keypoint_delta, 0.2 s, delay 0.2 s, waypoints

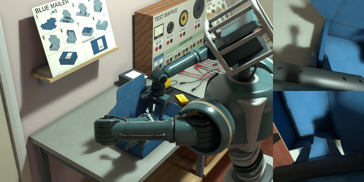R 85 979 1481, -5 100 3, -79 -6 61, 49. L -42 1030 1305, -43 84 33, 62 1 79, 10. Base. Camera 1858, 0 50 87, 100 1 0

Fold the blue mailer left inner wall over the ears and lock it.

R501514501510498495503502500 L499517500495498496501498504 B500500500
